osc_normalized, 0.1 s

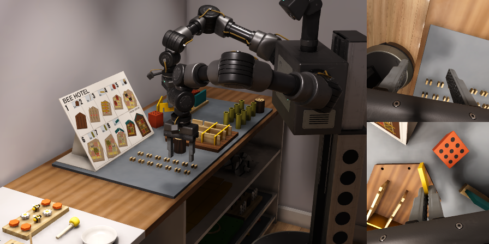R 551 -305 880, 0 0 -100, 23 -97 0, 5. L 540 241 884, 0 0 -100, 86 -52 0, 68. Base. Camera 657 1949 1681, -7 -93 -36, -100 7 0

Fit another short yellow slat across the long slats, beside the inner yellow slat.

[-0.055, 0.068, -0.001, 0.001, 0.001, 0.111, 1.00, 0.000, 0.000, 0.000, 0.000, 0.000, 0.000, -0.24, 0.000, 0.000, 0.000]
